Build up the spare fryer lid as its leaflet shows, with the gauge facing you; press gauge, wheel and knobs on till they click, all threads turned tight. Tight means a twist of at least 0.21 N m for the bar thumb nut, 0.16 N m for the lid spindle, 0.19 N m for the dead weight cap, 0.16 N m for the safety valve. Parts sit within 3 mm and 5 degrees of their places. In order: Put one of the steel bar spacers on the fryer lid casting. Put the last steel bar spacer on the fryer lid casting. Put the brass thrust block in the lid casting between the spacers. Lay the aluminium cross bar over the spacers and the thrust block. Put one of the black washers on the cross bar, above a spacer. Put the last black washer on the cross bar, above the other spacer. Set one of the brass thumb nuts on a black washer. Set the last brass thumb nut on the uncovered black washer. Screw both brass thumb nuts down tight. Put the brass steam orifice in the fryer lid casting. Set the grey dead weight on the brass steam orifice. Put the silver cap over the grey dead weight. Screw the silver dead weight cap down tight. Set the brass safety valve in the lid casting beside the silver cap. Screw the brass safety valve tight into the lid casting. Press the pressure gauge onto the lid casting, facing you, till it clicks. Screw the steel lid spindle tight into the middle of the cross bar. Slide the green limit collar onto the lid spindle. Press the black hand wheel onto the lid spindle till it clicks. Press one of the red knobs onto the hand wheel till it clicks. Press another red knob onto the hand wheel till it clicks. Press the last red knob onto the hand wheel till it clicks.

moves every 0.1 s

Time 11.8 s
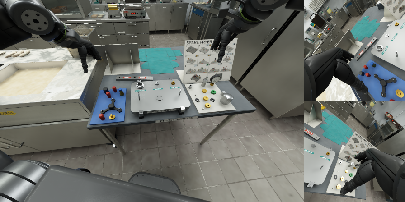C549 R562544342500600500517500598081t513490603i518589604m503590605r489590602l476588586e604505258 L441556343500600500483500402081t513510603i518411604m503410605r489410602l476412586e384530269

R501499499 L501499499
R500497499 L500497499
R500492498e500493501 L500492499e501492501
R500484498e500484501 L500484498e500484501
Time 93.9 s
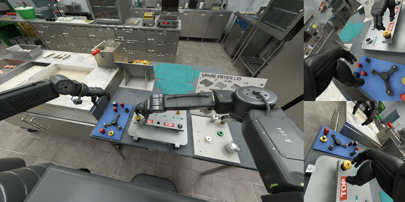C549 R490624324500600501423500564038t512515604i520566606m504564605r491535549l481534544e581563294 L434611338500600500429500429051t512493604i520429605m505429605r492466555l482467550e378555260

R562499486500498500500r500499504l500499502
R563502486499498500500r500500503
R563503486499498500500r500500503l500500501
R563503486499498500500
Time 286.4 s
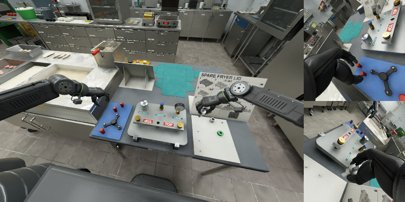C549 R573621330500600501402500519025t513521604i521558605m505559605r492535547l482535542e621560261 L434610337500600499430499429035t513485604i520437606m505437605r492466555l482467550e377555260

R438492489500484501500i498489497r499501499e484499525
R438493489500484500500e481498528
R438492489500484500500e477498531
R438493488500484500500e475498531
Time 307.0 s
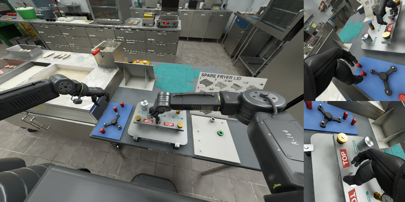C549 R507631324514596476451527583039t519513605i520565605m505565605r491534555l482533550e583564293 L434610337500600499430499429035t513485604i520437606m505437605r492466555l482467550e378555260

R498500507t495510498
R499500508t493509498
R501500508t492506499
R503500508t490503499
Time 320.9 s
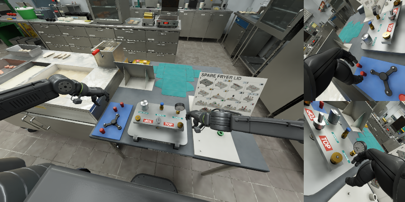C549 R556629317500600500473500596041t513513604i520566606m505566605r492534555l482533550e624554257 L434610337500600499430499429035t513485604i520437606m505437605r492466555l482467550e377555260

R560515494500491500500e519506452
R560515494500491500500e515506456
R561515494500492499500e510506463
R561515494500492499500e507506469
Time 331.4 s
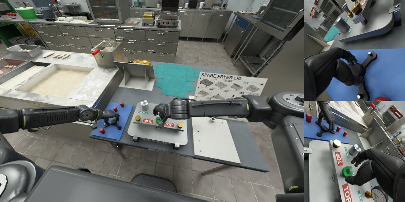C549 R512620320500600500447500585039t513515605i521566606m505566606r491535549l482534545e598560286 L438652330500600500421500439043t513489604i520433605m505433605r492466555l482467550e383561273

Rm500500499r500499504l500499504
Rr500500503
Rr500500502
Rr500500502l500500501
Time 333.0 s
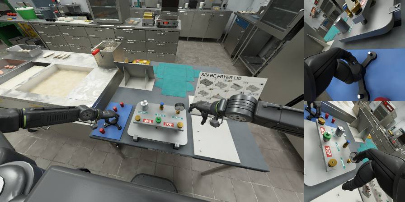C549 R560609314500600500453500588070t513498605i520580606m505581605r492533556l482533550e627552249 L438652330500600500421500439028t513481604i520440605m505440605r492467550l482467545e382561273

R565496491500503500500 L500497499r500500498l500500498
R565495491500503500500 L500485499
R564496491500503500500 L500472499
R555502492500502499500 L501461499
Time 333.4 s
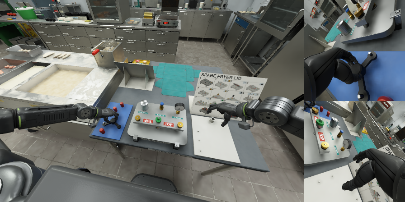C549 R582608312499600500456499590070t513498605i520580606m505581605r492533556l482533550e632553229 L438646330500600500421500439028t513480604i521440605m505439605r492467549l482467544e381560271

R543507493500502499500 L503457499r500499499l500499499
R525508495 L510455498
L520457497
R503501499 L535463495
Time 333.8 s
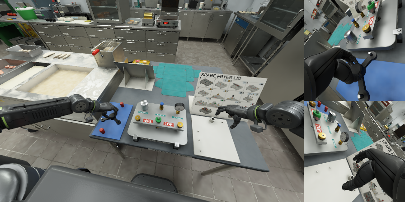C549 R591610311499600500457500590070t513498605i520580606m505581605r492533556l482533550e632554223 L441633330500600500421500439028t513480604i521440605m505439605r492466548l482466543e379557266

L547470493r499499499l500499500
L557476491500500499500
L561480490
L562482490
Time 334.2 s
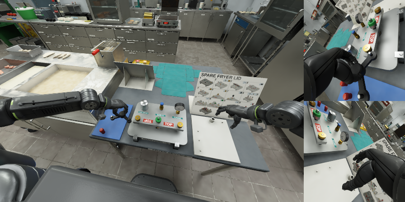C549 R591610311500600500457500590070t513498605i520580606m505581605r492533556l482533550e632554223 L459624328500600500421499439028t513480604i521440605m505439605r491465547l482465543e382556274

L562482490e527496545
L562482490e532494547
L562481490
L562481489
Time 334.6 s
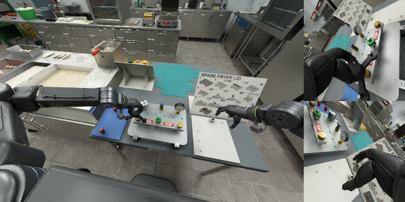C549 R591611310500600500457500590070t513498605i520580606m505581605r492533556l482533550e632554223 L483617324500600500421499439028t513480604i521440605m505439605r491465547l482465543e392555290

L562481489
L562482489
L560484490e553496539
L549497492e547500529
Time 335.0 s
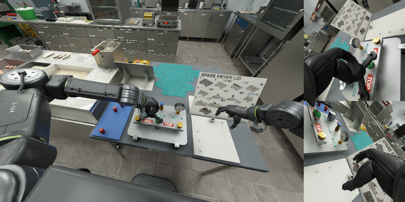C549 R591611310500600500457500590070t513498605i520580606m505581605r492533556l482533550e632554223 L504612321500600500421499438028t513480604i521440605m505439605r491465547l482465543e409554305

L535509494
L519512496
L507507497
hold
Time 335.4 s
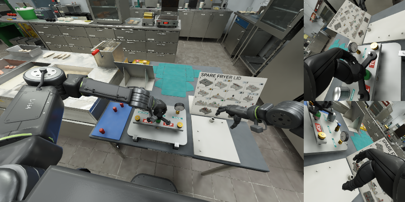C549 R591611310500600500457500590070t513498605i520580606m505581605r492533556l482533550e632554222 L512615320500600500421499439028t513480604i521440605m505439605r491465547l482465543e418556310

hold
hold
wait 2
R498499499 L498499500
R497499499 L497500500
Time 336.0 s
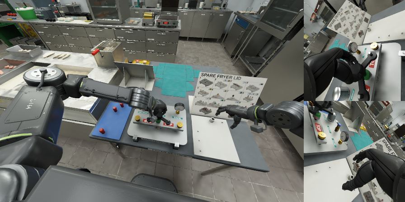C549 R591611310500600500457500590070t513498605i520580606m505581605r492533556l482533550e632554222 L512615320500600500421500439028t513480604i521440605m505439605r491465547l482465543e418556310

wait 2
L499499499
hold
Lt504468487r500499500
hold
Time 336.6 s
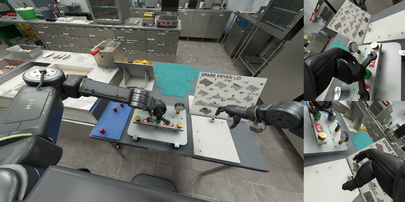C549 R591611310500600500457500590070t513498605i520580606m505581605r492533556l482533550e632554223 L511615320500600500421500439028t513480604i521440605m505439605r491465547l482465543e418556310

L498500498
L498502498
L498504498
L498505498
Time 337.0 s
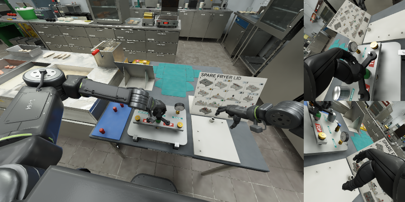C549 R591611310500600500457500590070t513498605i520580606m505581605r492533556l482533550e632554223 L511616320500600500421500439028t513480604i521440605m505439605r491464547l482465543e418557310

L499505499
L499505499
L499505499
L499505499
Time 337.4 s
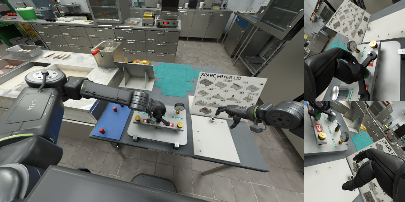C549 R591611310500600500457500590070t513498605i520580606m505581605r492533556l482533550e632554223 L511618320500600500421500439028t513480604i521440605m505439605r491464547l482465543e418558310

L499505499
L499506499
L499506499
hold
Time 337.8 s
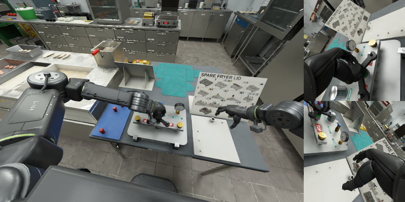C549 R591611310500600500457500590070t513498605i520580606m505581605r492533556l482533550e632554223 L511619320500600500421500439028t513480604i521440605m505439605r491464547l482465543e418559310

L499502499
hold
hold
hold
hold
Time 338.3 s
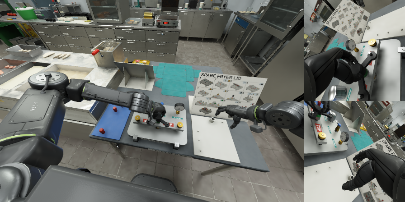C549 R591611310500600500457500590070t513498605i520580606m505581605r492533556l482533550e632554223 L511621320500600500421500439028t513480604i521440605m505439605r491464547l482465543e418560309

L499500498
L499502498
L499503498
L499504499
L499505499
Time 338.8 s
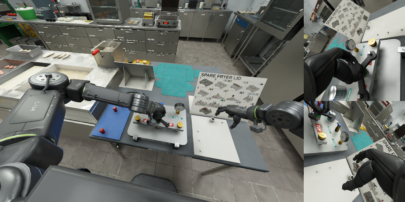C549 R591611310500600500457500590070t513498605i520580606m505581605r492533556l482533550e632554223 L511621320500600500421500439028t513480604i520440605m505439605r491464547l482465543e418560310

L499507499
L499508499
L499509499
L499510499
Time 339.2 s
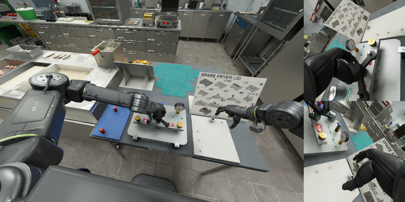C549 R591611311500600500457500590070t513498605i520580606m505581605r492533556l482533550e632554223 L511621321500600500421501439028t513480604i520440605m505440605r491464547l482465543e418561310

L499511499
L499512499
L499513498
L499514498
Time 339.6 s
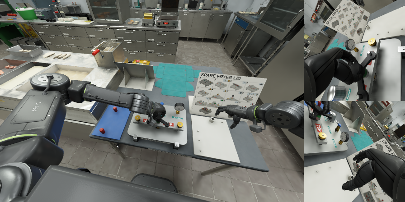C549 R591611311500600500457500590070t513498605i520580606m505581605r492533556l482533550e632554224 L511622321501600501421501439028t513481604i520441605m505440604r491464547l482465543e419561310

L498514498
L499500500
hold
hold
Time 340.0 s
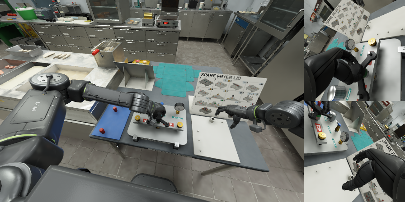C549 R591611311500600500457500590070t513498605i520580606m505581605r492533556l482533550e632554223 L511621320500600500421500439028t513481604i521441605m505440604r491464547l482465543e418561310

hold
L499501498
hold
L499500498
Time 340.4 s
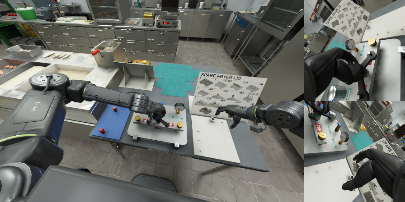C549 R591610310500600500457500590070t513498605i520580606m505581605r492533556l482533550e632554223 L511621320500600500421500439028t513481604i521441605m505440605r491464547l482465543e418561310

L499498498
L499496498
hold
hold
hold
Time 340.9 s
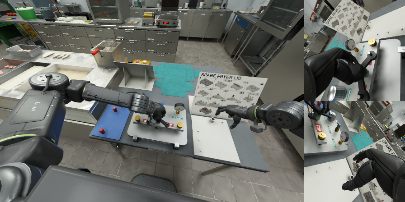C549 R591610310500600500457500590070t513498605i520580606m505581605r492533556l482533550e632554222 L511621320500600500421500439028t513481604i521440605m505440605r491464547l482465543e418561309

Lt502479494i498510498m500510497
L499496498t500496500i500502500m500502500
Lt500501500i500499500m500499500
L498495499t500501500i500499500
L492487503t500502499i500498499m500499499
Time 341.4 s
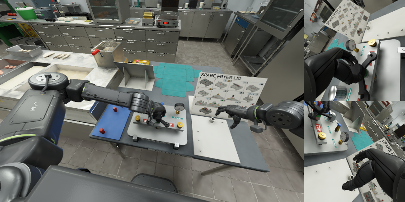C549 R591611310500600500457500590070t513498605i520580606m505581605r492533556l482533550e632554222 L511620320500600500421500439033t513483604i521438606m505437606r491464547l482465543e418560309

L484481509t500502499m500498499
L471487519t500507500i500494500m500494500r500500501l500501502
L460501527t500506500i499496500m500496500r500501503
L452512533t500504500l501502504e466497478
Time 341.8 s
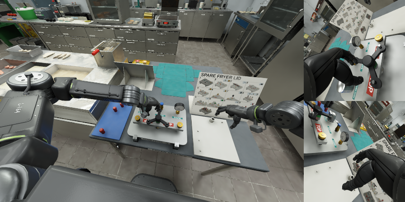C549 R591611310500600500457500590070t513498605i520580606m505581605r492533556l482533550e632554223 L501617327500600500421500439043t512488604i520433605m505433605r491465549l481466545e410557305

L450516534t500501500r500501505l500500503e469498478
L450517534r500501504l500500503e472496479
L451517533r500500503l500500502
L451516533t500499500r500500502
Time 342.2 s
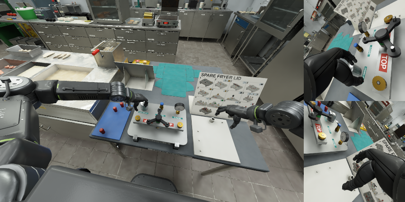C549 R591611310500600500457500590070t513498605i520580606m505581605r492533556l482533550e632554223 L484623339501600500421500439043t512489604i520433605m505433605r491466553l482466548e400556298

L451516533r500500502
L450517533l500500501
L450517533
L450517534
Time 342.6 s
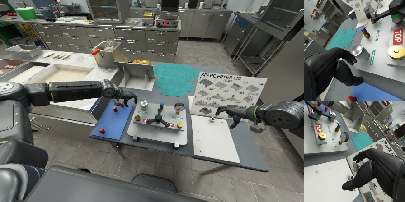C549 R591611310500600500457500590070t513498605i520580606m505581605r492533556l482533550e632554223 L467629351501600499421500439043t512488604i520433605m505433605r491466555l481466549e395557293

L451516534
L451516533
L453517532l501501500
L460519527
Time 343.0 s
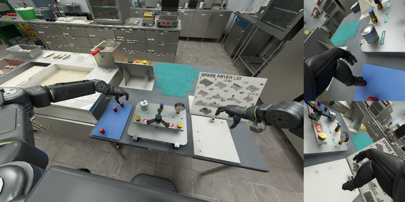C549 R591611310500600500457500590070t513498605i520580606m505581605r492533556l482533550e632554223 L450635363501600499421500439043t512488604i520433605m505433605r491466555l482467549e395561292

L470521520
R500500499 L482515511l500500501
hold
L498501500
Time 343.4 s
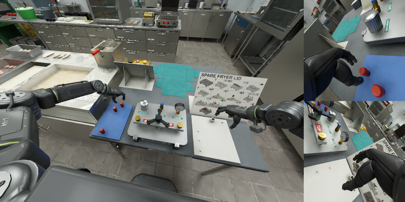C549 R591611310500600500457500590070t513498605i520580606m505581605r492533556l482533550e632554222 L444640367501600500421500439043t512488604i520433605m505433605r492466555l482467550e396565293

hold
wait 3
L501499499
hold
hold
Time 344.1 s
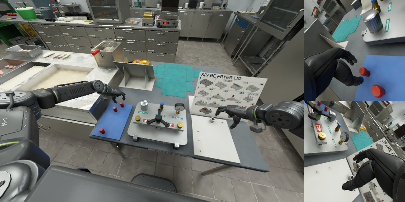C549 R591611310500600500457500590070t513498605i520580606m505581605r492533556l482533550e632554223 L444640367500600500421500439043t512488604i520433605m505433605r492466555l482467550e396565293

hold
L501508499t500497500i500502500m500502500
L501517499t500495500i500504500m500504500e507506506
L502523499m500504500
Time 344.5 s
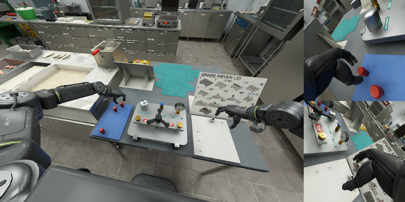C549 R591611310500600500457500590070t513498605i520580606m505581605r492533556l482533550e632554223 L444644367500600500421500439037t512485604i520436605m505436605r492466555l482467550e397566293

L502522499t500496500i500502500m500501500
L501515499t501486497i499507499m500506498r500500498l501500498
Lt500497500i500502500m500502500r500501500l501500500
Lt501487497i500507499m500508499r500500499l500500498
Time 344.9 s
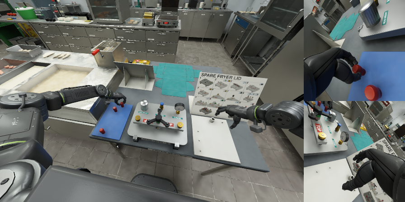C549 R591611310500600500457500590070t513498605i520580606m505581605r492533556l482533550e632554222 L445649367500600500421500439025t513477603i519441605m505440604r492466555l482467549e399569294

Lt500508502i501497501m500498502r500500501l500500501
Lm500497501
Lt499510502
Lt500499500i500503500m500503500
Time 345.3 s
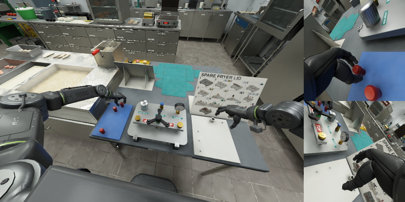C549 R591611310500600500457500590070t513498605i520580606m505581605r492533556l482533550e632554223 L445649367500600500421500439034t513484605i520438605m505438605r492466555l482467550e399569295

L500500500t500492500i500510500m500510500
L501501500t500493500i500505500m500505500
Lt500489498i499504499m500503499r500500499l500500499
Lt502480493i498507497m500506496r500500497l500500498
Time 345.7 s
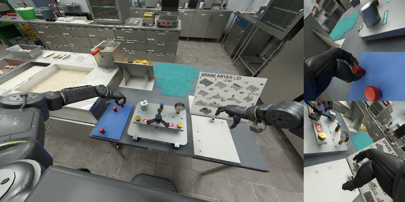C549 R591611310500600500457500590070t513498605i520580606m505581605r492533556l482533550e632554223 L445649367500600500421500439021t512477605i520444605m505443605r492466555l482467550e399569295

Lt503471488i498513495m500512494
Li498514495m499514494l501500498
Li498515495r500500498l501499498
Lr500500498
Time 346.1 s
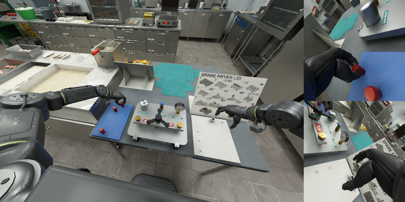C549 R591611310500600500457500590070t513498605i520580606m505581605r492533556l482533550e632554223 L445649367500600500421500439018t513475604i520444605m504444605r492466552l482467547e400569295

Lr500500498l500500498
Lr500500498l500500498
hold
L500497499r500500498l500499498
L501484499
L503470498
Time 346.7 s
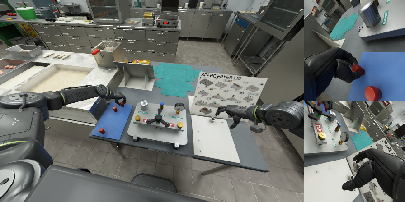C549 R591611310500600500457500590070t513498605i520580606m505581605r492533556l482533550e632554222 L445648367500600500421500438018t513475604i520444605m504444605r492466549l482466544e399569295

L510458495r500499499l500499499
L520455490
L533459483e496474500
L544464477
